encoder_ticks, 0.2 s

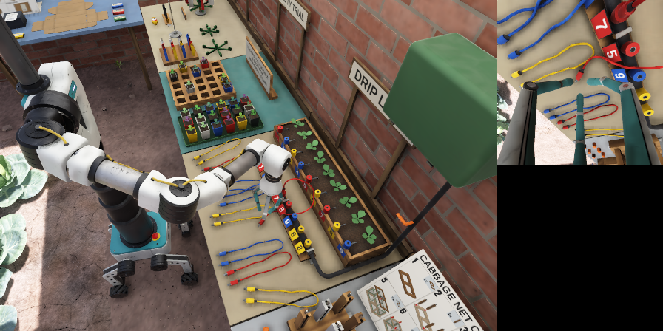R joints 77 33 -96 75 82 -85 94, 628 -254 81, -14 -12 -98, 64 -77 0, 32, tips 0 -22 200, 19 11 200, -19 11 199. Torso joints 427. Base. Camera 469 -840 1156, 10 61 -79, 98 -18 -1
2920,2423,958,2906,2986,1083,3120,32,0,-22,200,19,11,200,-19,11,199,427,0,0,2048

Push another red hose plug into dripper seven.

2902,2385,939,2849,2979,1104,3079,34,0,-23,200,20,12,200,-20,12,200,427,0,0,2048
